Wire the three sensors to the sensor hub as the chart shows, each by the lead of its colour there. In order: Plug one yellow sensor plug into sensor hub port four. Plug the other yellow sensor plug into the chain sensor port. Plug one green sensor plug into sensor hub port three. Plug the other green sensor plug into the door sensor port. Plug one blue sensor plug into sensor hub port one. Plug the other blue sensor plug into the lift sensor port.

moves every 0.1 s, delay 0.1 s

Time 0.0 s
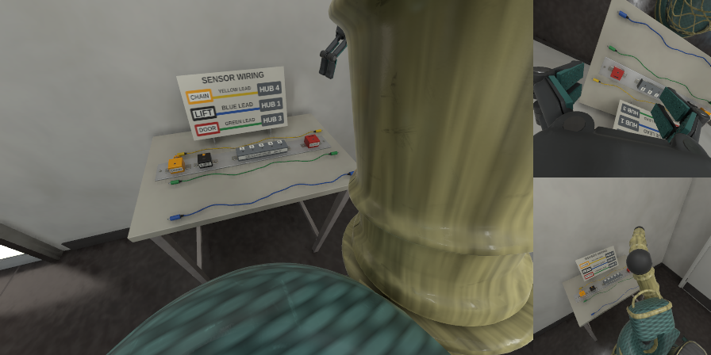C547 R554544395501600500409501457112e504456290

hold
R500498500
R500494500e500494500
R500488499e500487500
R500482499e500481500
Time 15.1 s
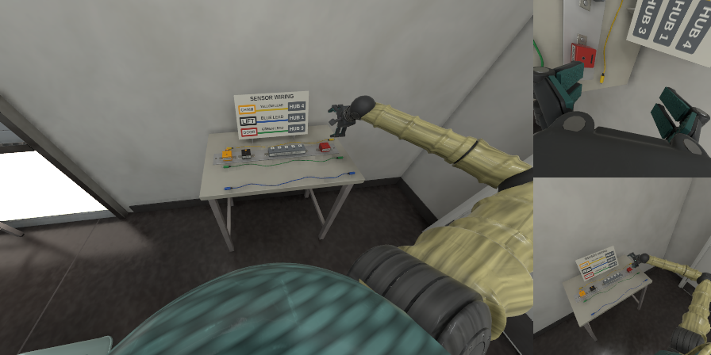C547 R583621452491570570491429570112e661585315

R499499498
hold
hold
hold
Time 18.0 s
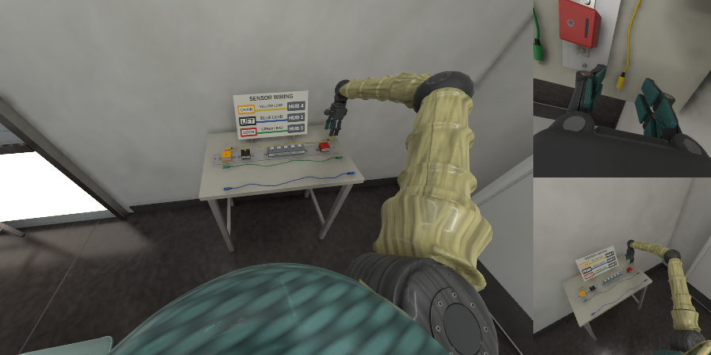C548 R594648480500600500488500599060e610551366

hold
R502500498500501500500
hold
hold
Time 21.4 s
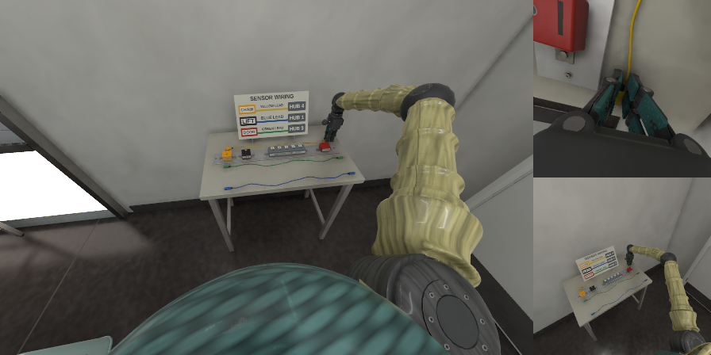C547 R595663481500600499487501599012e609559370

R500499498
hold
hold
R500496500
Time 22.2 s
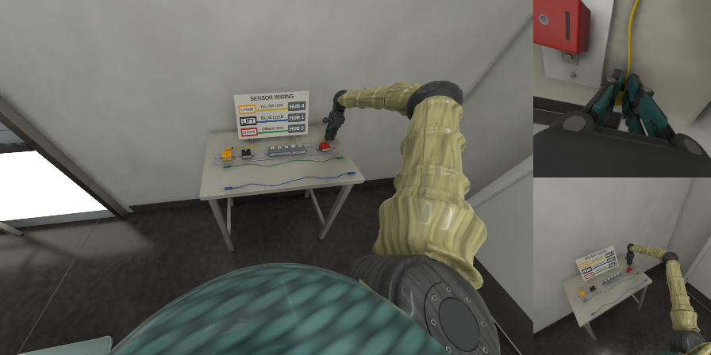C547 R594657480497600503495497600012e613555367

R490476492506515507500
R490477491506516507500
R490478490506516507500
R489479489507516506500e524489478
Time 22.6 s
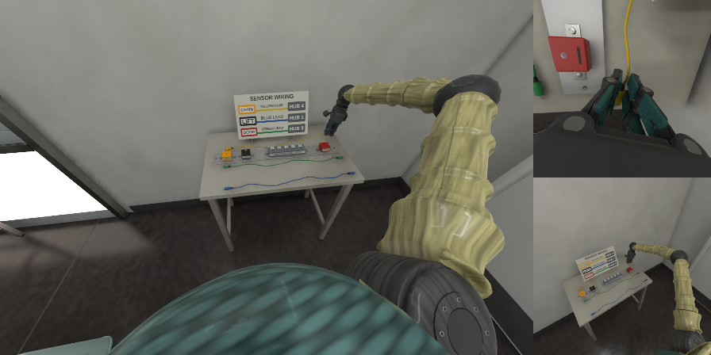C547 R590647476489598514519488597012e624549357

R487479489507516506500
R485481489507516506500
R485484489508516506500
R483486489509516505500
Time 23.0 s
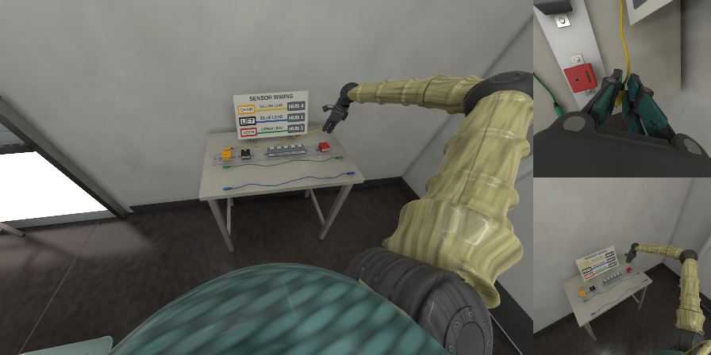C548 R583640471485595529544480588012e632545347

R479487490509515505500
R477488491509515505500
R478491491509515505500
R479492491509515505500
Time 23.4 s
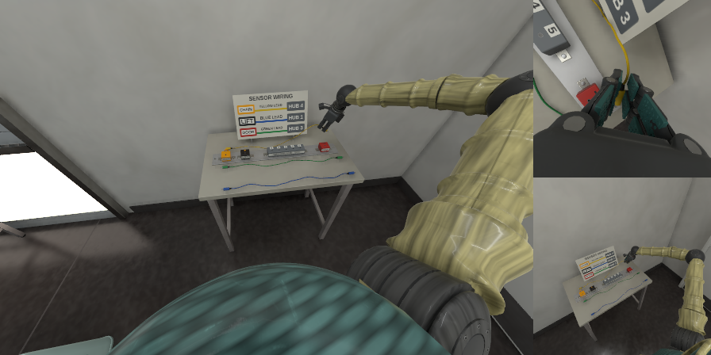C548 R574635467487588545564473572012e635541341

R478493491510515505500
R478494492511514505500
R479496492512514505500
R480497492512514505500
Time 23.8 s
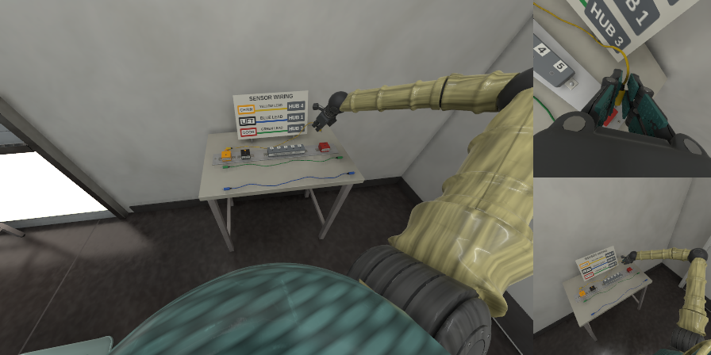C547 R566632464492578562580468551012e637538340

R481498492513513505500
R481499492514512505500
R482499492514511506500
R482499492515510507500
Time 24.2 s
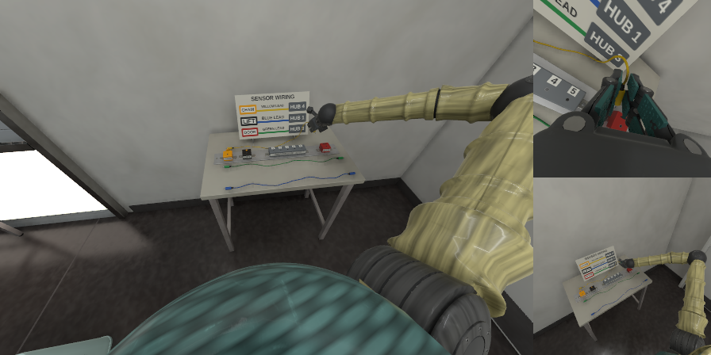C547 R559631462500564576590467529012e640545342

R479498490516509506500
R477497488517507506500
R476498487518505507500
R477500487518503508500
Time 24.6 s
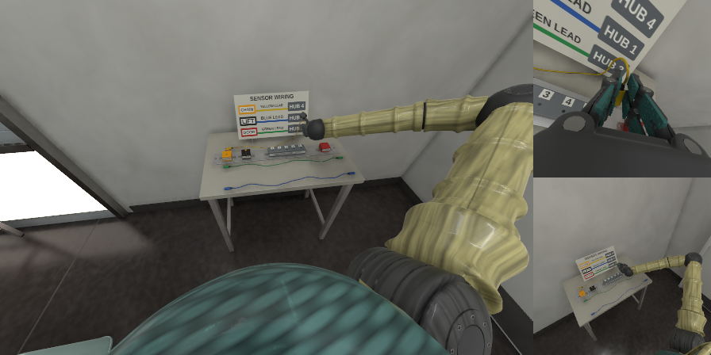C547 R549630457503544590595471511012e638552346

R479502487517500509500
R482506487516498510500
R484509487516497511500
R485512489515497511500
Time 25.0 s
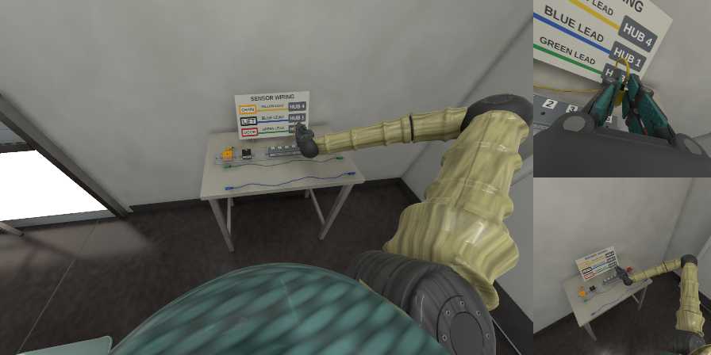C547 R540632451497521598599484507012e636559350

R486514489514496510500
R490514490511496510500
R495514493508496508500
R498511496506497505500
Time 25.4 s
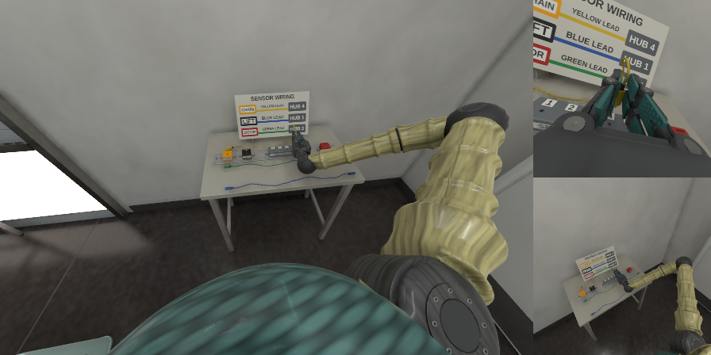C547 R536639447489504599599498511012e633565354

R498506498503498503500
R499502499501499502500
hold
hold
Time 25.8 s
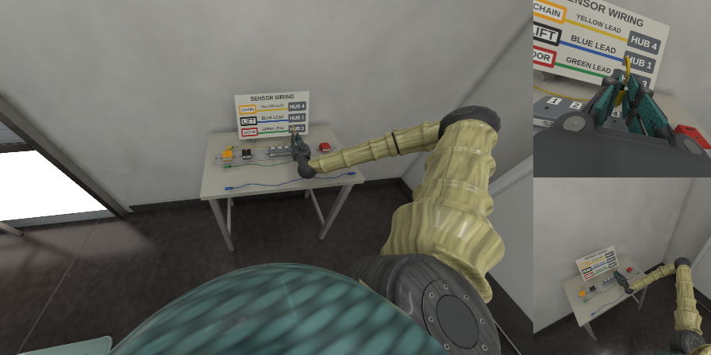C547 R536640447487500599599501513012e633567355

hold
hold
hold
hold
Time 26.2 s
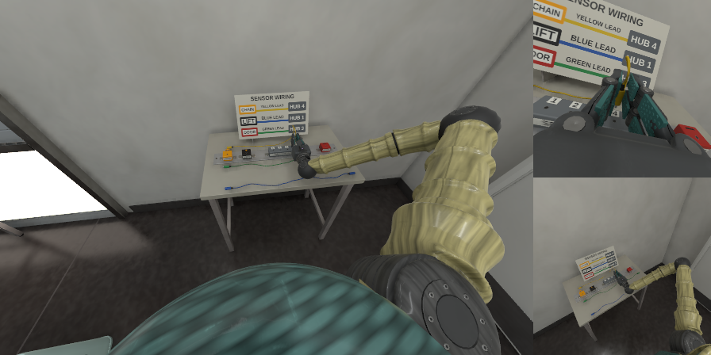C547 R536640447487500599599501513012e633567354

hold
hold
hold
hold
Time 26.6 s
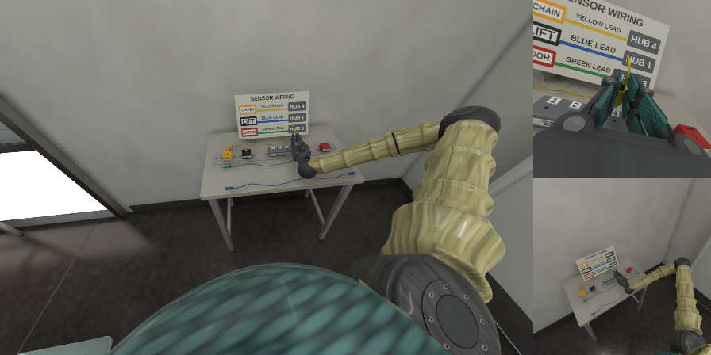C547 R536640447487500599599501513012e633567354

hold
hold
hold
hold
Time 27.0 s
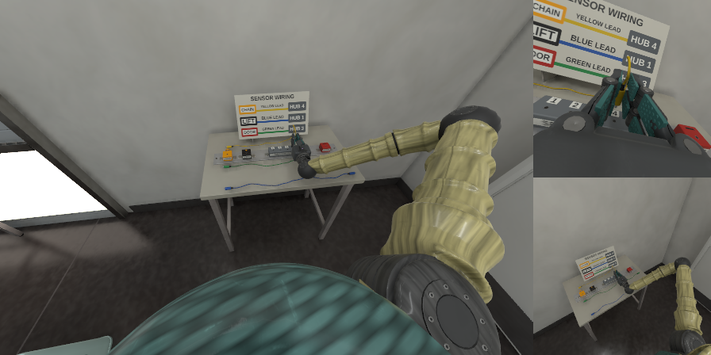C547 R536640447487500599599501513012e633567354

hold
hold
hold
hold
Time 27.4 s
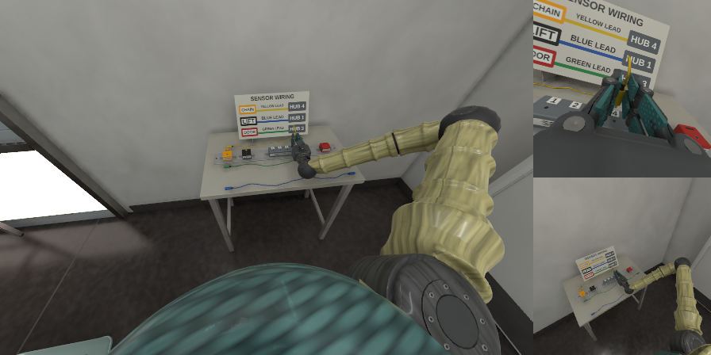C547 R536640447487500599599501513012e633567354

hold
hold
R500500499
R500502499
R501504499
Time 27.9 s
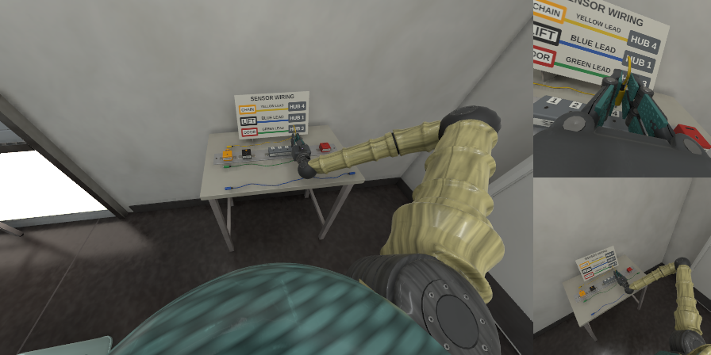C547 R536641447487501599599501513012e633567355

R501505499
R501505499
R500504499
R500504500
